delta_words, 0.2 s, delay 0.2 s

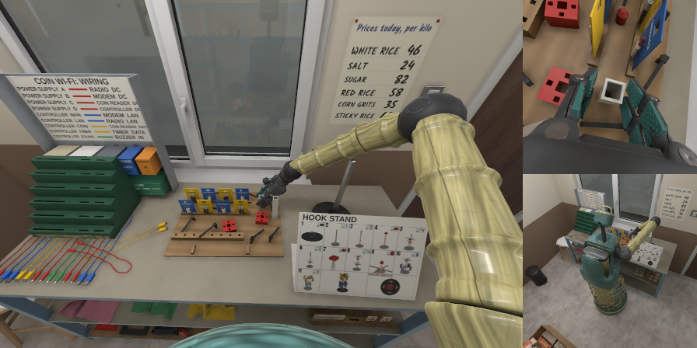R 2 702 659, -59 81 0, 1 1 100, 46. Base. Camera 773, 0 63 77, 100 0 0

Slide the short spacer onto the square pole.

R down 9 near 1 tipaway 0 B500500500
